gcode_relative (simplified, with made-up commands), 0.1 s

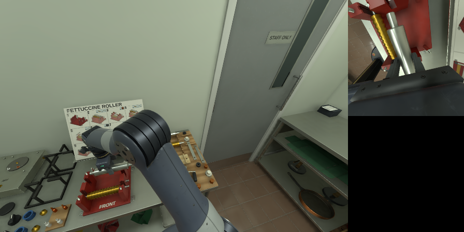R 443 346 166, 0 -1 -100, 100 1 0, 35. Base. Camera 26 133 748, 78 -20 -59, -25 -97 0

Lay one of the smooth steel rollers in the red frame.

G91 G1 X-0.4 Y12.2 Z-2.8 A0.0 B0.0 C0.0 S26.3
